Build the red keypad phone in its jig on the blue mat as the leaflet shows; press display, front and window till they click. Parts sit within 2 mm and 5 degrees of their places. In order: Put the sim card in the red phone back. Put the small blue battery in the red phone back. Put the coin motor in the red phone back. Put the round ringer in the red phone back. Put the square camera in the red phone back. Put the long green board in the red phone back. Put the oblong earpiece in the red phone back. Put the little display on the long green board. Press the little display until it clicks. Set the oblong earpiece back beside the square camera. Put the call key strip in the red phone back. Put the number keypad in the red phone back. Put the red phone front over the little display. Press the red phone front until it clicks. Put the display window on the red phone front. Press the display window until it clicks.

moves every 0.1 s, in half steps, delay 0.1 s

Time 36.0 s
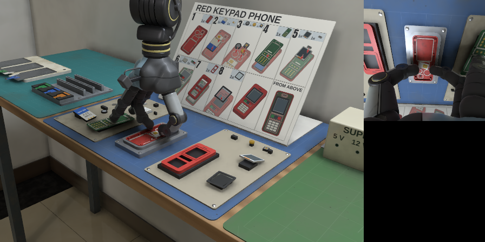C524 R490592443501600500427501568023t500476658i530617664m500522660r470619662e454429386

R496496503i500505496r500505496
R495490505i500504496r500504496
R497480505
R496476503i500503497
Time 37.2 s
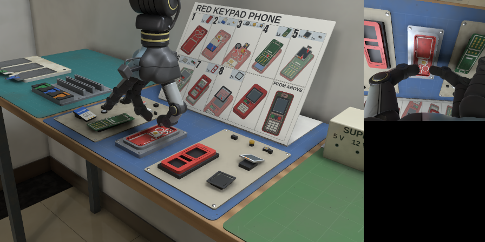C524 R489586443500600500421500561019t500478657i530625657m500520660r470624657e453426383

R492498499497418508500t500503500m500495500
R493502497499412510500t500503500
R493504497501412510500t500503500
R491506495502410512500t500501499i500499501m500497499
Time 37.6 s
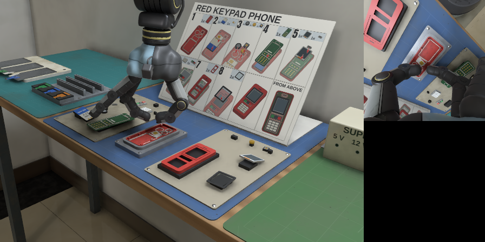C524 R488586442495600497400495508010t500481658i530625657m500514660r470624657e461429377

R490510497502412512500t500507496i500495505m500487493r500495504
R492522497502428512500t500502500i500500501m500500501r500501500
R494528499503446510500t500505498i500498502m500494497r500498502
R496522501503470506500t500499502i500502498m500506504r500502498
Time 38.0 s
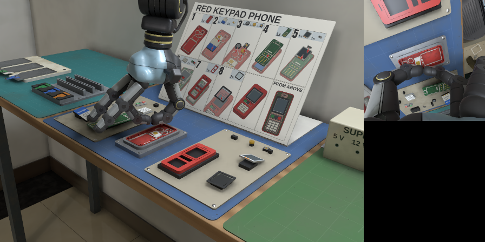C524 R487588441490599494412488453000t500485656i530623658m500509658r470623658e470435370

R496510501r500501499
hold
Ri500503497
R498504502m500501500
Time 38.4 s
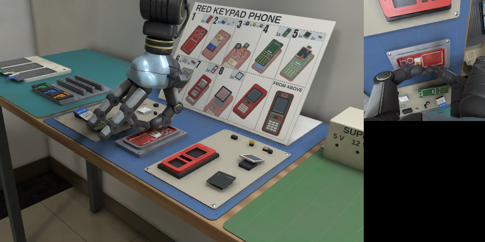C524 R486590441489599494417487445005t500485658i530622659m500513660r470624657e473438369

R498510500
R496516501498502500500
R496516501
R498514502
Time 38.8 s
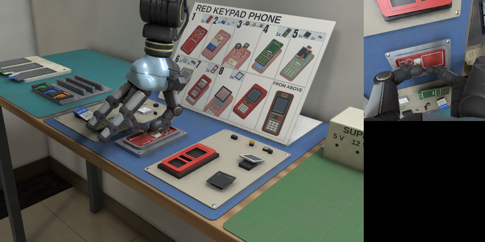C524 R486592441489599493417487446005t500485658i530622659m500513660r470625657e474439370

hold
R498506500500498498500
R496506499500492500500
R496504499500484500500
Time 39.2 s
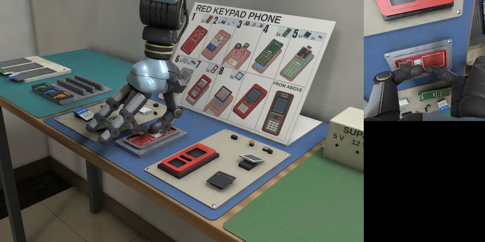C524 R486593441490599493417487445005t500485657i530622659m500513660r470625657e474440371

R495504497500480500500t500499501
R495504497500480500500
R493504497498480500500
R495504497498482500500t500498501
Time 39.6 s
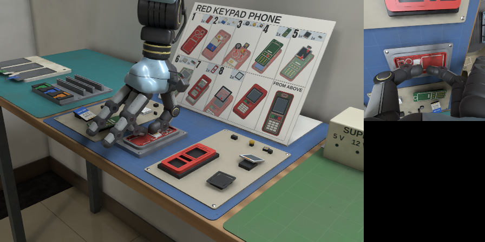C524 R486593441490599492425487435005t500485657i530622659m500513660r470625657e474440370

R496500501
R496494501500496500500
R498486502t500499501
R500480502502502498500
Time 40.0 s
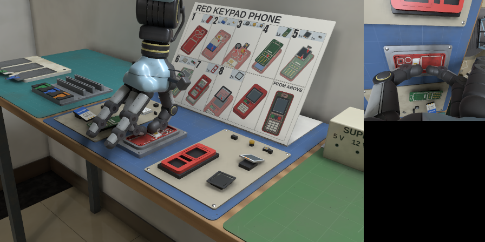C524 R485592440491599491430487430006t500484658i530622659m500513660r470625657e474440370

R515476508510516488500t500501500
R526476512517528479500
R520484511516522484500
hold
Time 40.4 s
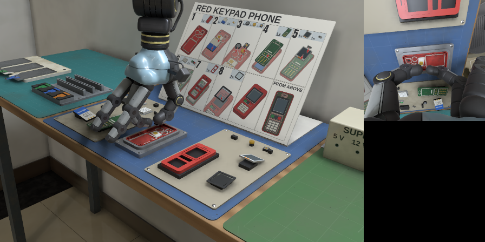C524 R489587442499600499421499439006t500484658i530622659m500513660r470625657e470433369

R500502502
hold
R498504502t500499500m500502500
R494512503498492500500t500495500m500505500
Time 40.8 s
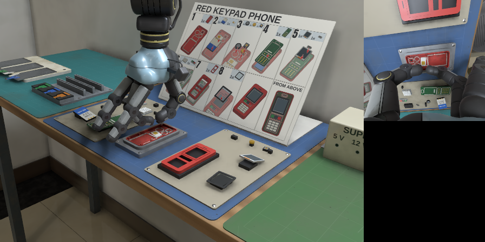C524 R490587442501600501420501440006t500484658i530622659m500513660r470625657e468431368

R492520503498486500500t500492500m500508500
R492524503
R496522503500496498500
R498518500
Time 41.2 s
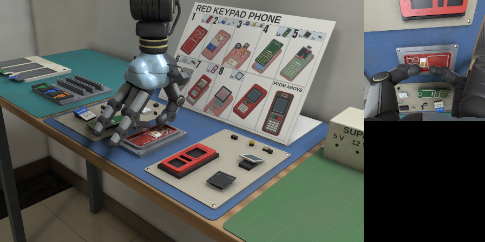C524 R489590443500600500424500435020t500478658i530622659m500521660r470625657e469434370

R498516500
R498512500
R498508502
hold
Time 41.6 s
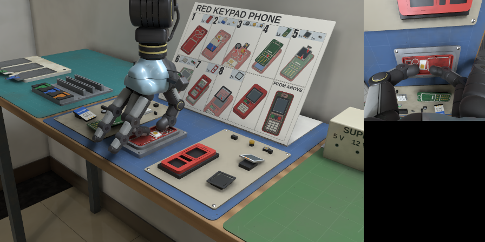C524 R489593442501600500424501434022t500477658i530622659m500522660r470625657e470435371

hold
R498502500
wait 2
R496504501502498502500
R496504501502496502500
R495504497500494502500
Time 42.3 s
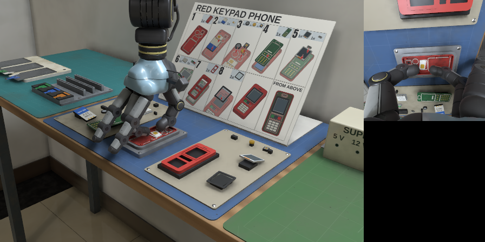C524 R489593443501600501425501434022t500477658i530622659m500522660r470625657e470435371

R495502497500490500500
R495502495500488500500
R497502494500488500500
R497504494500492500500
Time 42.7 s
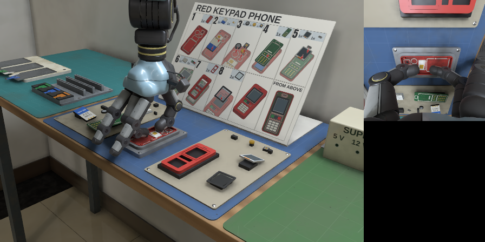C524 R488593442500600501429501429022t500477658i530622659m500522660r470625657e471435370

R495504497500494500500
hold
hold
hold
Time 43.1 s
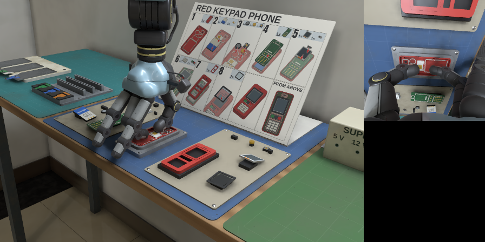C524 R488593441500600501433501426022t500477658i530622659m500522660r470625657e471435369

R500502502500500498500
R501500504
R501500508498502498500
R503502508498504500500
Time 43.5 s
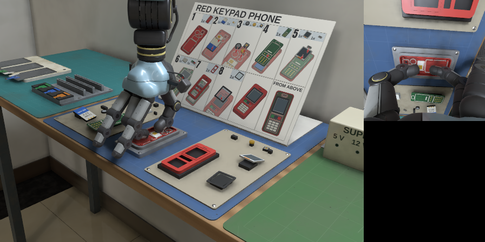C524 R488593441500600501433501426022t500477658i530622659m500522660r470625657e471435369

R503506506500504500500
hold
R496504501
R493504497500498500500
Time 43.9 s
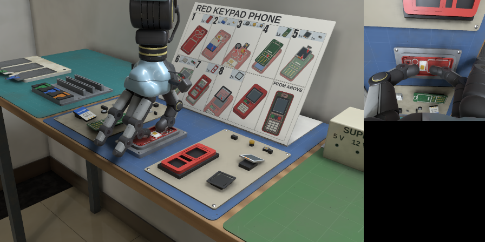C524 R489593442500600501431501428022t500477658i530622659m500522660r470625657e471436370

R493504495500496500500
R493502493500496500500t500499500
hold
hold
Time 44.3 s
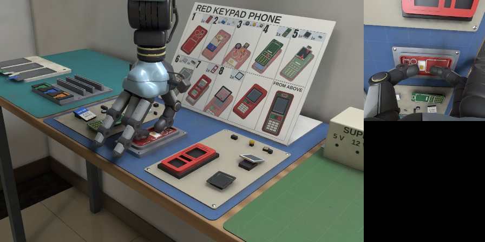C524 R488593441500600501432501426022t500476658i530622659m500522660r470625657e471435369

hold
R498498500
R498490500
R498476500
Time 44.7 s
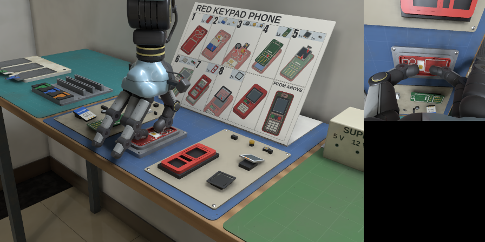C524 R488593441500600501433501426022t500476658i530622659m500522660r470625657e471435369

R498470502
R498480502
R498494502
hold
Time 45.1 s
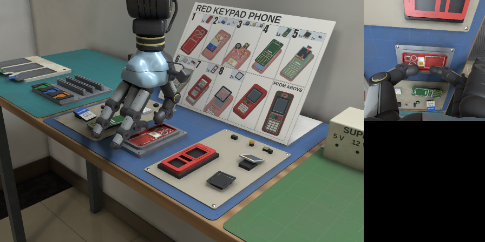C524 R488588440500600501432501426022t500476658i530622659m500522660r470625657e470432367

hold
R489496508500520500500t500499500m500502500
R476490516502542502500t500495500m500505500
R461490524503566506500m500505500
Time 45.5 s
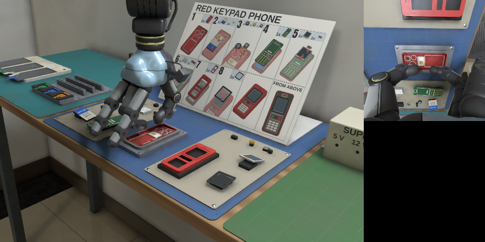C524 R487587441500600502426501433024t500475658i530622659m500522660r470625657e469431367

R454498529503582508500
R452504531501592510500
R452504531501592510500
R450502532502590512500
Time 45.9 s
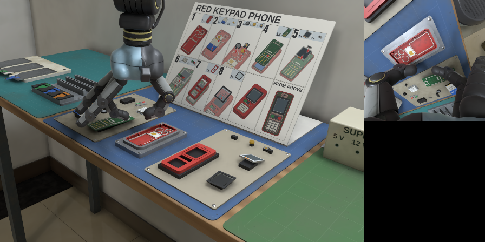C524 R477586447496600505401497485032t500471658i530622659m500527660r470625657e462427374

R450502530500590512500
R450502530498590514500
R450504532498590514500
R450504532498588514500
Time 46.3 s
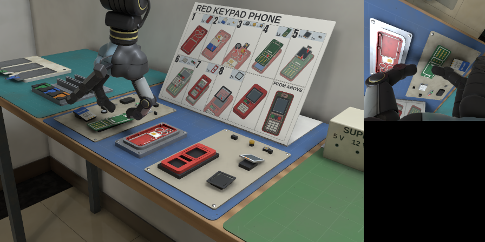C524 R468586453491599509413488548032t500471658i530622659m500527660r470625657e454425382

R450502532496588517500
R450502530494588517500
R452502529493588519500
R450502530493588519500
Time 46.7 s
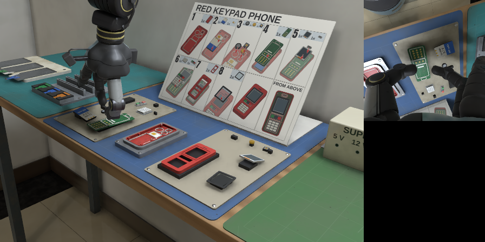C524 R458586460487598514462482591032t500471658i530622659m500527660r470625657e446423388

R450502530493588521500
R450502530491588522500
R452504529489584522500
R459514526491570520500
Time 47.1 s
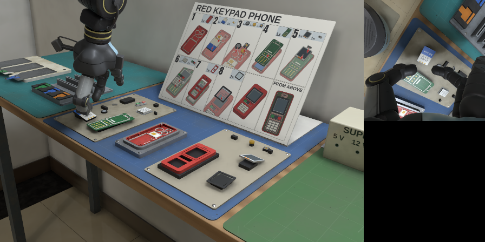C524 R448586466482597518526487596032t500471658i530622659m500527660r470625657e439423394

R468522519492554515500
R483518509495530509500
hold
hold
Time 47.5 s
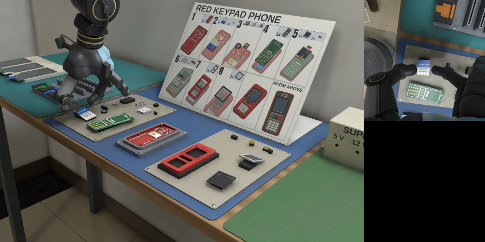C524 R442589469479596520557495582032t500471658i530622659m500527660r470625657e436425399

hold
R500512500
R500520498502500498500
R500524498
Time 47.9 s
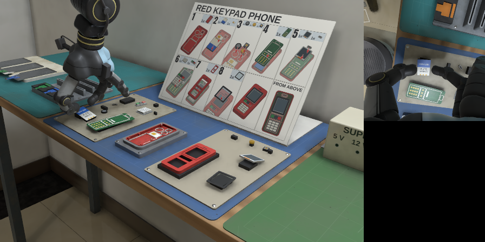C524 R443590469479596520556495582032t500471658i530622659m500527660r470625657e436425399

R498520500
R498514502
hold
hold
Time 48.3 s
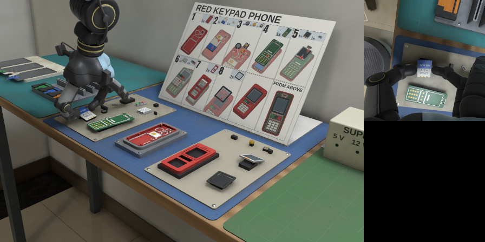C524 R443593469480596521556494582032t500471658i530622659m500527660r470625657e438427400

hold
Rt500505500i500503497m500496499
Rt500507500m500495499
Rm500495500
Rt500500501i500503497m500499500
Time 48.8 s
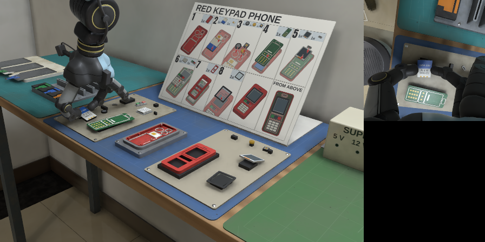C524 R443593469480596521556494582026t500475658i530622660m500524660r470625657e438427400

Rt500499499i500502498m500498499r500498502
Ri500500499m500497498r500495504
R498498502t500500499i500499500m500497499r500494505
R498492500r500494505
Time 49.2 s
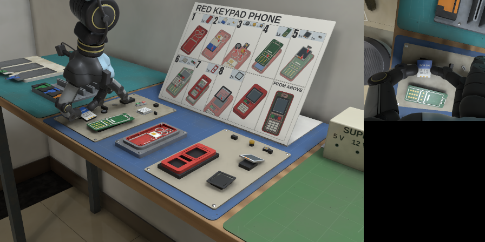C524 R443593469480596521556494582026t500474658i530619662m500523660r470621659e438427400

R507480493499490496500i500502498
R523468480501476492500t500502499r500497503
R543462465502456486500
R561470449501438482500r500498501
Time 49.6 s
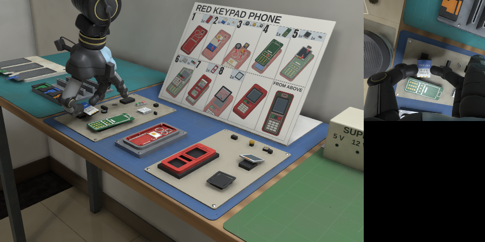C524 R446588466482596519546491588026t500474658i530615665m500523660r470617663e437424397

R572482441501428478500r500502499
R574494439499426478500r500502499
R572500439497424480500r500499500
R572504437495424481500m500498499r500499500
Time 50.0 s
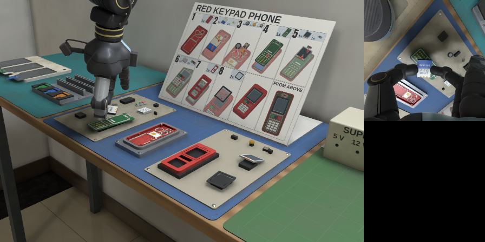C524 R461584453489599512495487599026t500474658i530615665m500523660r470619662e440420389

R574508437495424482500r500502498
R574516439493424483500
R567526444492432485500
R552534456492444489500
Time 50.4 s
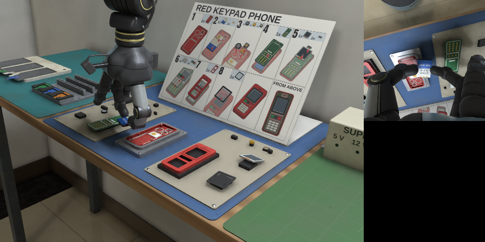C524 R477586440496600504443494582026t500474658i530615665m500523660r470614666e447420383

R532528471495464493500
R512516488497484496500
hold
hold
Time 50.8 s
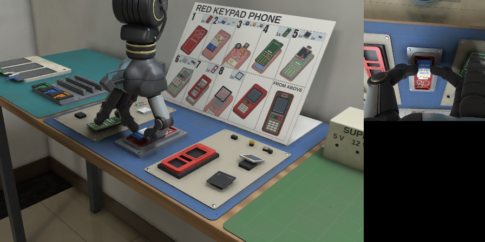C524 R483590435500600501426499567026t500474658i530615665m500523660r470615665e452423382

hold
R500506500500502502500
R500510500
R500512500500502502500
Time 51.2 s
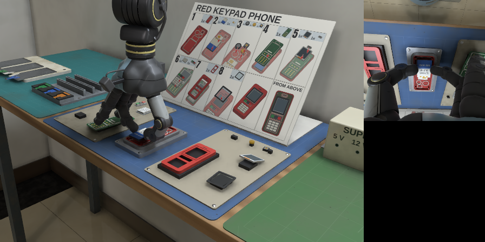C524 R483591434499600501427499568026t500474658i530615665m500523660r470615665e452423382

R498508502
hold
hold
Rt500501500i500504497r500504497
Ri500501499m500499500r500501499
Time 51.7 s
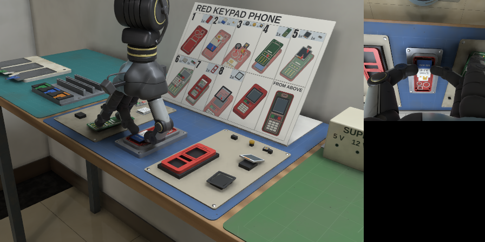C524 R483592435498600501427498568026t500474658i530615665m500523660r470615665e453424382

Rt500499500i500501500m500501500r500499500
Ri500499501r500499501
Rt500498500m500502500
Rt500498500i500503497m500503500r500504497
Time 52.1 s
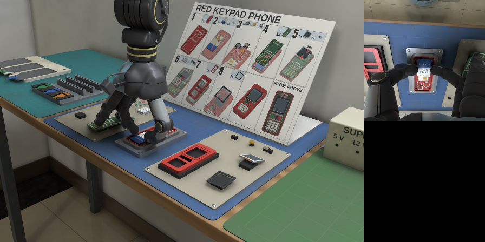C524 R483592435498600501427498568027t500473658i530616665m500524660r470616665e453424382

Ri500506495r500506495
Ri500508493
Ri500506495
R498498500i500504496r500504496
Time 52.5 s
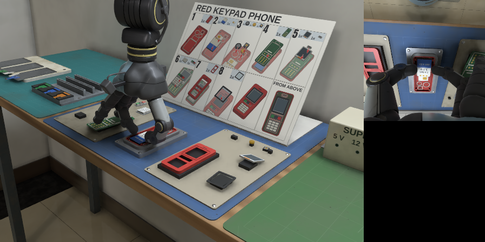C524 R483592435498600501427498568031t500472658i530621660m500527660r470621661e453424382

R498490500r500503497
R498480502r500503497
R498474502r500505496
R498482500
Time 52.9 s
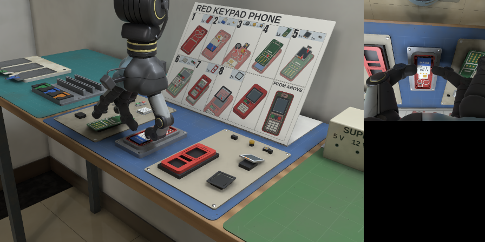C524 R483589435499600501427498568032t500472658i530624657m500527660r470621660e452423381

Rr500503497
hold
hold
R500514500495500495500
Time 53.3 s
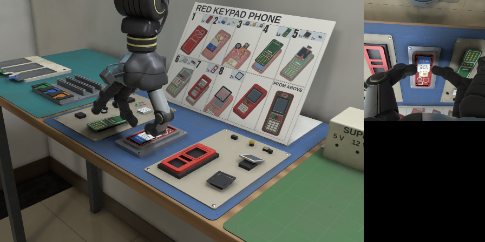C524 R483587434498600501427498568032t500472658i530624657m500527660r470624657e451421379

R500524500493500491500
R498528502495498491500
R498524502
R500516498
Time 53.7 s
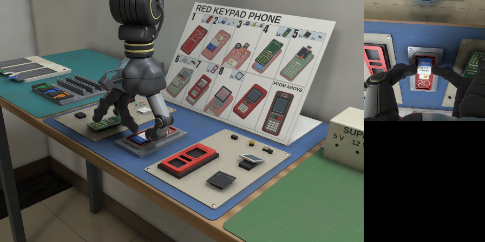C524 R483591434503600498427504568032t500472658i530624657m500527660r470625657e449423385

R502508498
R502502498
R502502498
R500502500
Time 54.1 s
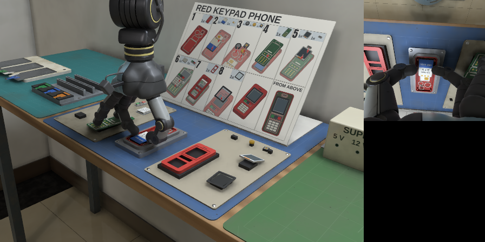C524 R484592434503600498427504568032t500472658i530624657m500527660r470625657e449424386

R496500503m500499500
R496494503
R496486503
R497478505503500504500
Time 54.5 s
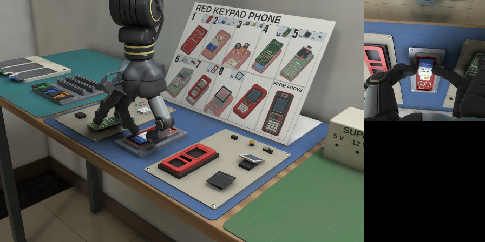C524 R484591434504600498427504568032t500471658i530624657m500527660r470625657e448423386

R495476505505500505500
hold
R496496501
R496502503
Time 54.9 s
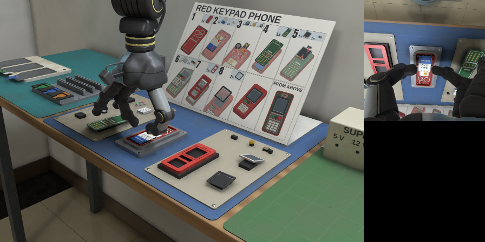C524 R483587434501600501426501568032t500471658i530624657m500527660r470625657e449421381

hold
R500504500
R508514499497502496500
R514522496493502493500
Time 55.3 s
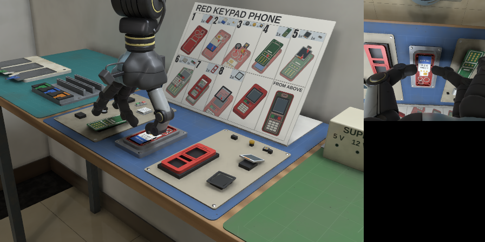C524 R483587434501600500427501568032t500471658i530624657m500527660r470625657e449421381

R510524499
R502522500
R500518500
R498516500
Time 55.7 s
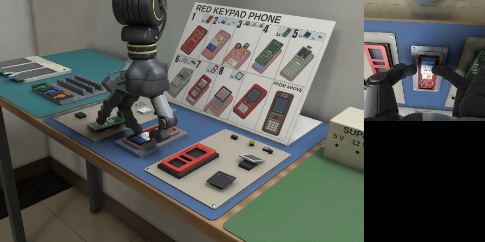C524 R485591433504600497427505568032t500471658i530624657m500527660r470625657e449423385

R498510502
hold
R498498500
R498488500
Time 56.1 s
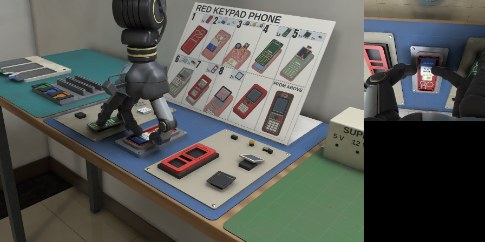C524 R485592434504600498427505568031t500471658i530624657m500526659r470625657e449424386

R491476505503500504500m500501501
R483470511507500507500
R487480508
R493494505
